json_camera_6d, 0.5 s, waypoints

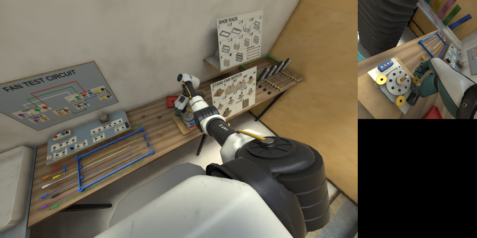R 21 -38 832, 0 58 82, -68 60 -42, 24, tips 15 27 125, 24 66 125, 6 66 125, -10 40 65, -22 40 58. Base. Head -29 55. Camera 1553, 0 -57 -82
{"arm": {"position": [0.021, -0.038, 0.832], "rotation": [0.734, 0.555, -0.392, -0.679, 0.600, -0.422], "gripper": 0.024, "thumb": [0.015, 0.027, 0.125], "index": [0.024, 0.066, 0.125], "middle": [0.006, 0.066, 0.125], "ring": [-0.010, 0.040, 0.065], "little": [-0.022, 0.040, 0.058]}, "base": [0.000, 0.000, 0.000], "head": [-0.507, 0.958]}

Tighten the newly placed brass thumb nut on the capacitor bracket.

{"arm": {"position": [0.021, -0.038, 0.833], "rotation": [0.442, 0.731, -0.519, -0.897, 0.362, -0.255], "gripper": 0.000, "thumb": [0.018, 0.062, 0.111], "index": [0.022, 0.048, 0.120], "middle": [0.006, 0.050, 0.119], "ring": [-0.010, 0.040, 0.063], "little": [-0.021, 0.039, 0.057]}, "base": [0.000, 0.000, 0.000], "head": [-0.508, 0.958]}
